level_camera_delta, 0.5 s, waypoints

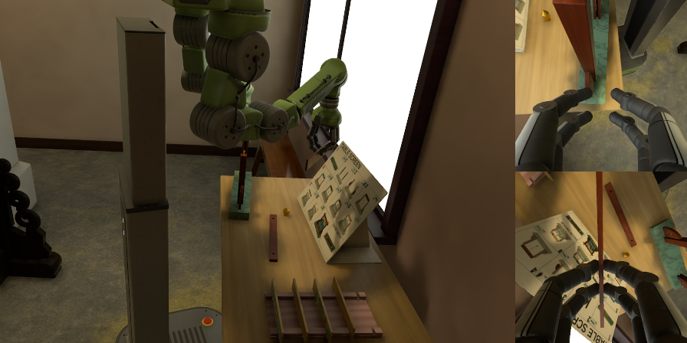R 254 508 1269, 0 100 0, -88 0 48, 0, tips 18 -8 146, 18 8 146, -18 8 146, -18 -8 146. L -23 685 1690, 1 86 -52, -100 0 -2, 24, tips 19 20 146, 18 -20 147, -18 -20 146, -18 20 147. Base. Camera 842, 4 43 90, 100 -8 0

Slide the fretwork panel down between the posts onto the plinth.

R494497503500500499500t500517491i500477487m500478489r500521489 L494501502500500499501t500499500i500500500m500500500r500500500 B428530637
